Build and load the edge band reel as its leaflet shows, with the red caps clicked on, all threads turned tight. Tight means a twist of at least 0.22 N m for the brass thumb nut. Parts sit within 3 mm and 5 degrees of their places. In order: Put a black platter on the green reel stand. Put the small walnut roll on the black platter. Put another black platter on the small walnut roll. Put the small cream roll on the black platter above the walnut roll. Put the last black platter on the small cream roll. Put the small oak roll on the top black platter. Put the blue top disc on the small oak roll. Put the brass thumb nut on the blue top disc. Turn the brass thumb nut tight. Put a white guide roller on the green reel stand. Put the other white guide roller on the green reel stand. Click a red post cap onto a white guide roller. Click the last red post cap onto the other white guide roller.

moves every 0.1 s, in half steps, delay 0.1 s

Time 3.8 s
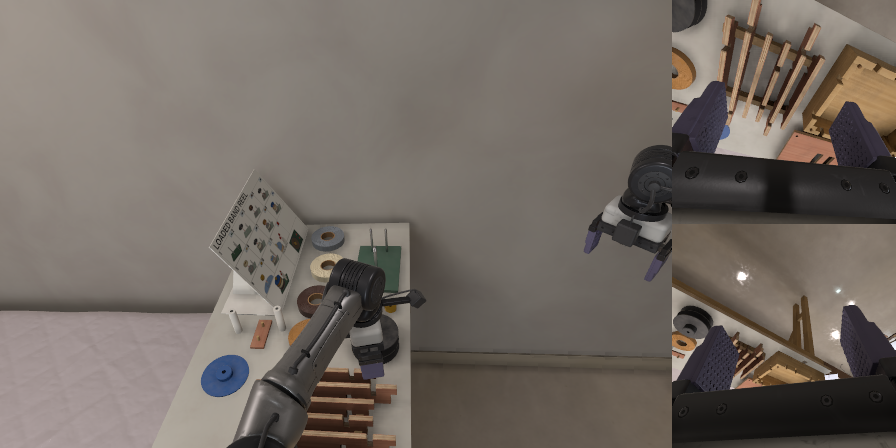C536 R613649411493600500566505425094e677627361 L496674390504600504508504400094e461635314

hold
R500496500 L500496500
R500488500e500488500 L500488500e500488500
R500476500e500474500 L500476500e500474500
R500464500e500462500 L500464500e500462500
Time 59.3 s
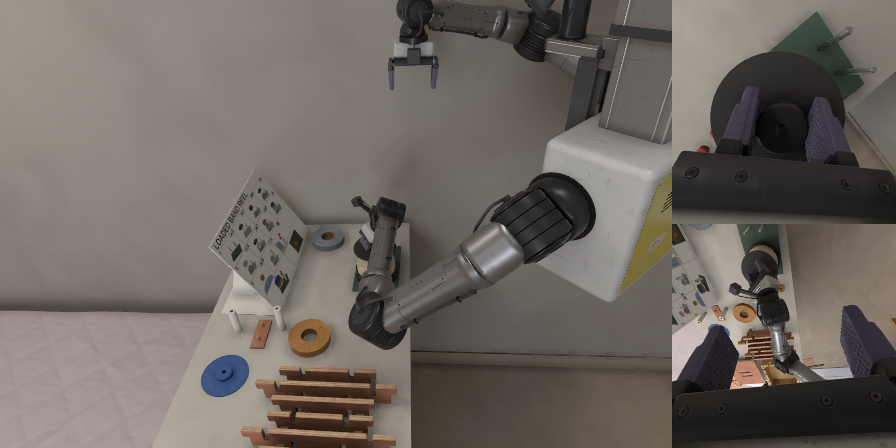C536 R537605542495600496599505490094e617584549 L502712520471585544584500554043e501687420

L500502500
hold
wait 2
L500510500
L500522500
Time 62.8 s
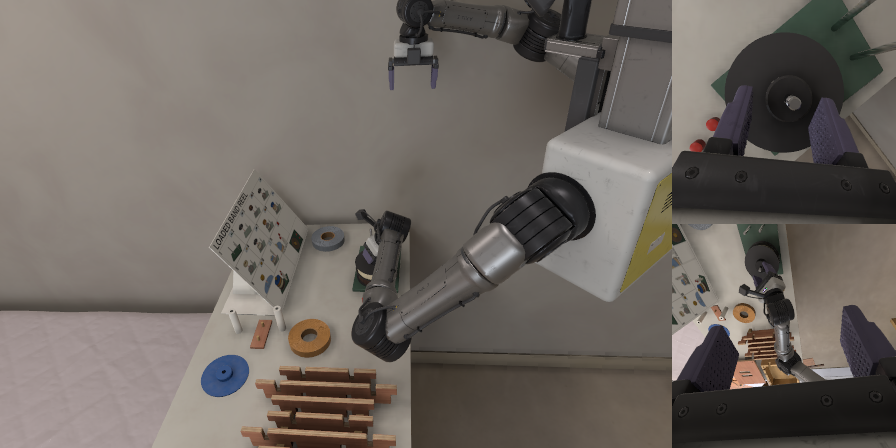C536 R537605542495600496599505490094e617584549 L504718511469584544582499558053e502689409

L481476410504478503500
L464488412505476502500
L449504418505476502500
L435514426505476502500
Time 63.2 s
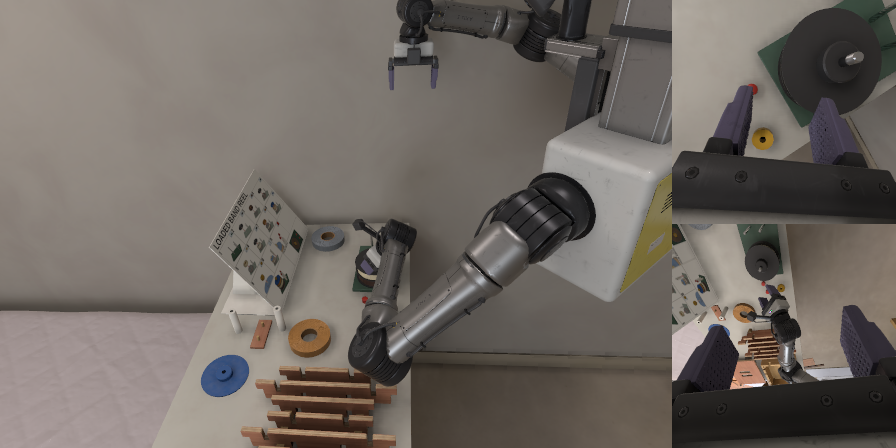C536 R537605542495600496599505490094e617584549 L499714492462582542572498570053e500684391

L427520428506476503500
L424524430508476502500e499466429
L424524430508476502500e502466435
L424524430508476502500e502464442
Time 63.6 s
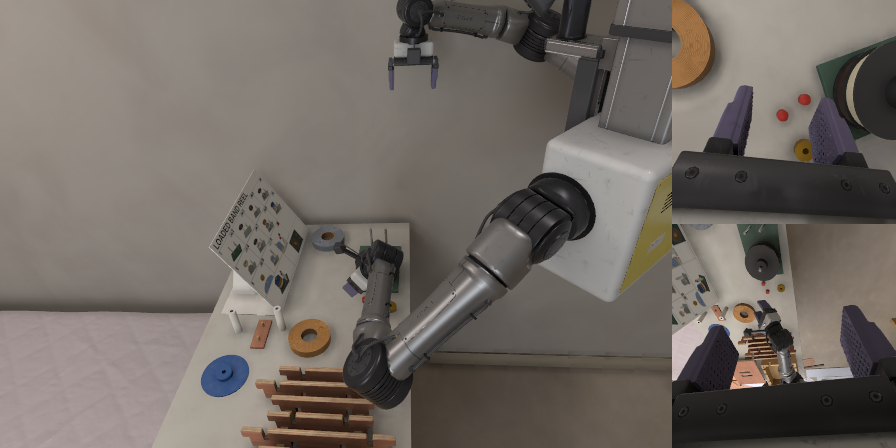C536 R537605542495600496599505490094e617584549 L484718477454580539558495581053e499676376

L422522431509478504500
L424524430509478504500
L424524430509478504500
L428522433509478504500
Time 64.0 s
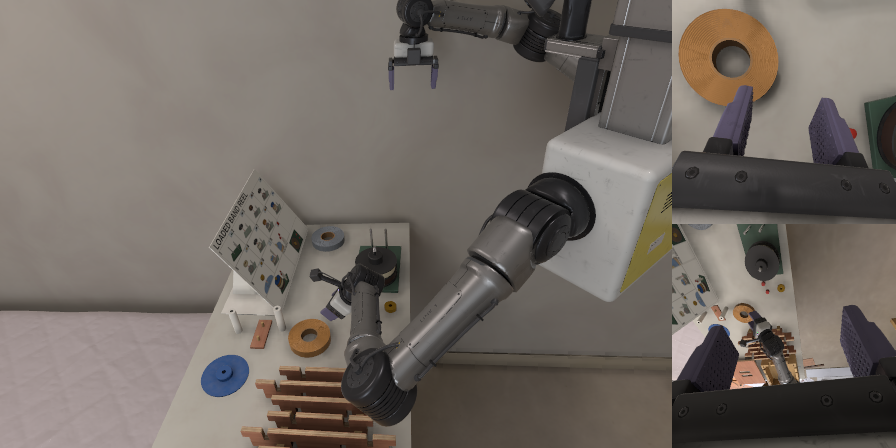C536 R537605542495600496599505490094e617584549 L467723462445576535544490589053e499668366

L430520436507478505500
L442518446506482503500
L461512463505488502500
L477506479503492501500e505500493
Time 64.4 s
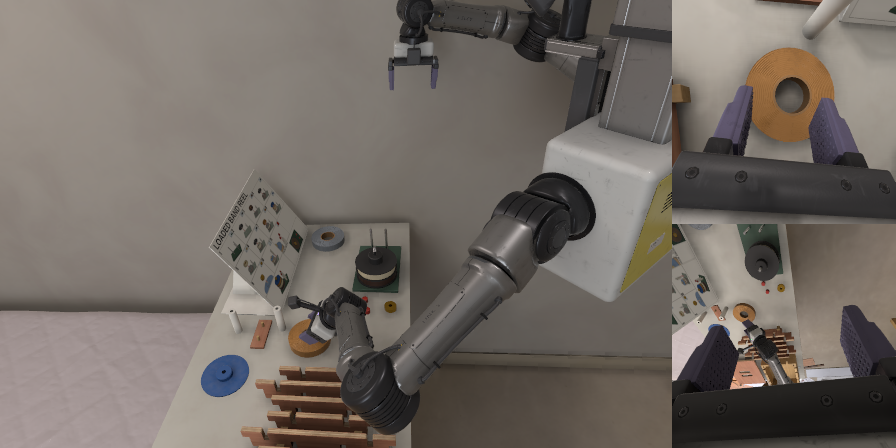C536 R537605542495600496599505490094e617584549 L454727450439573531531486594053e500663361

hold
L499502498
hold
hold
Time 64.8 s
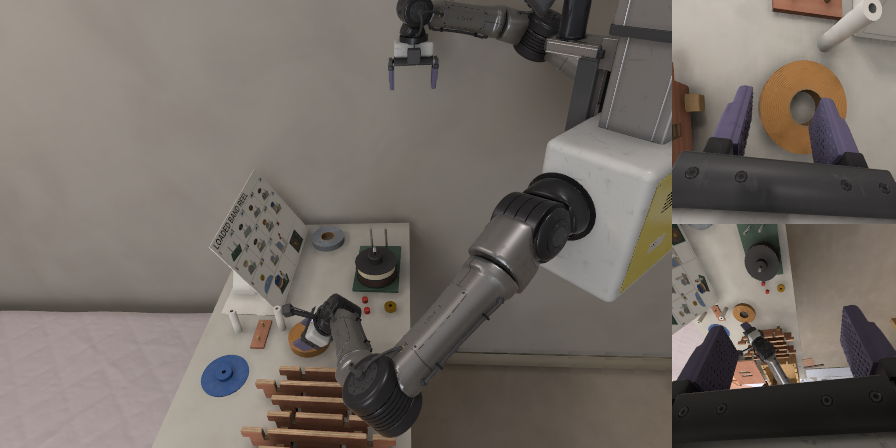C536 R537605542495600496599505490094e617584549 L452728448438573531529485594053e500664361

L495510503
L488522507
L483536510
L479544512
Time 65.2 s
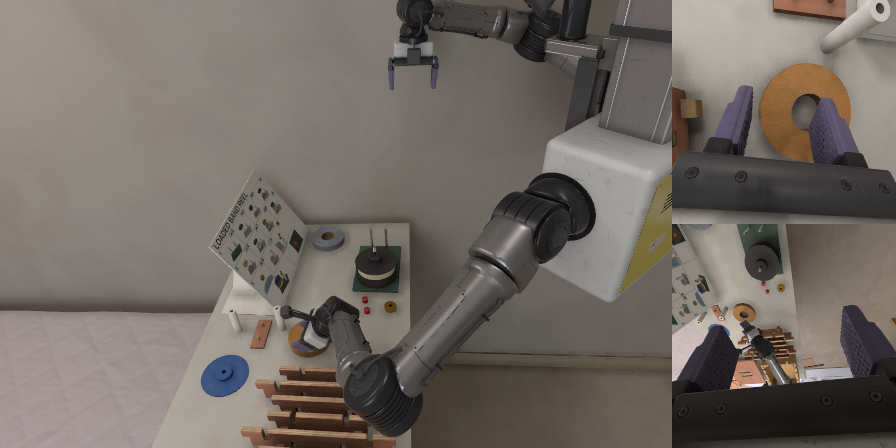C536 R537605542495600496599505490094e617584549 L450731449438573530529485595053e501666362

L484540509
L491530505
L497520499
L497512499
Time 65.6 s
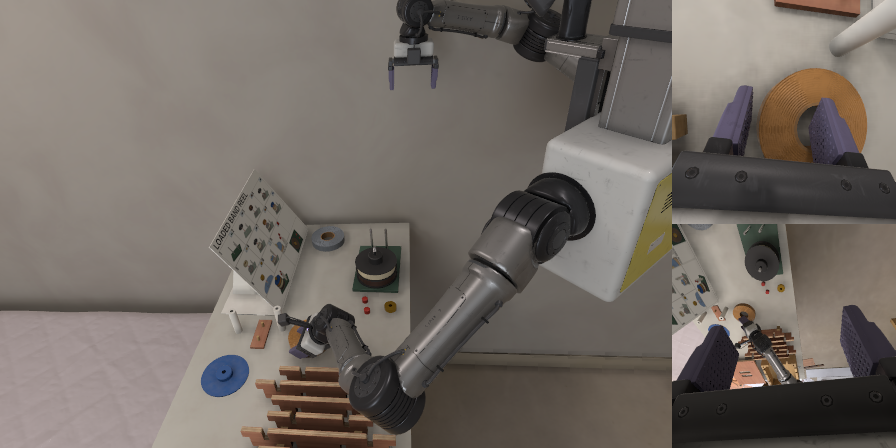C536 R537605542495600496599505490094e617584549 L447739450438573530529485595053e502673366

hold
L500502500
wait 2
L500500500500500500469
hold
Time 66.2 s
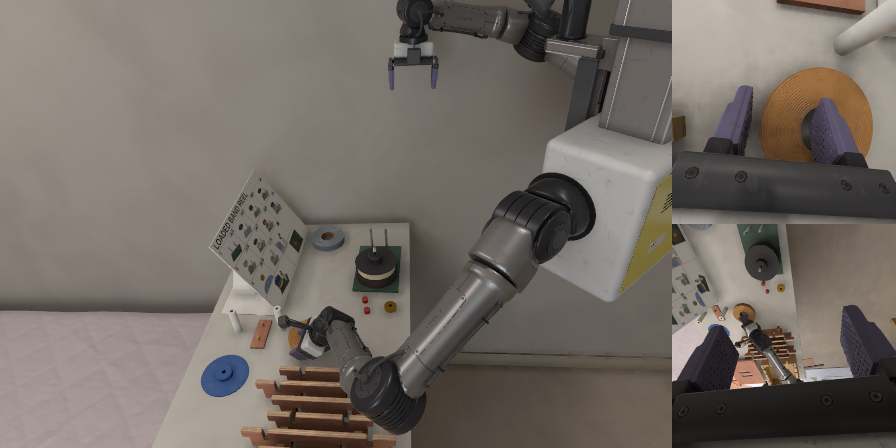C536 R537605542495600496599505490094e617584549 L447740450438572531529485594053e503673366

hold
hold
hold
hold
